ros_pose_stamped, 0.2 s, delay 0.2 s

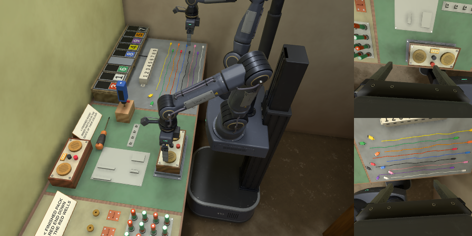R 323 -306 1093, 0 0 -100, 0 -100 0, 110. L 313 397 1004, 0 0 -100, 2 -100 0, 110. Base. Camera 177 1069 1890, 10 -68 -72, -99 -17 2
right_pose: {position: {x: 0.3225, y: -0.3064, z: 1.0926}, orientation: {x: -1.000, y: 0.000, z: 0.001, w: 0.000}}
right_gripper: {position: 0.1100}
left_pose: {position: {x: 0.3130, y: 0.3971, z: 1.0040}, orientation: {x: 1.000, y: 0.012, z: 0.000, w: 0.002}}
left_gripper: {position: 0.1100}
base: {forward: 0.0000, left: 0.0000, turn_left: 0.000}

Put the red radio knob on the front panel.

finished: true
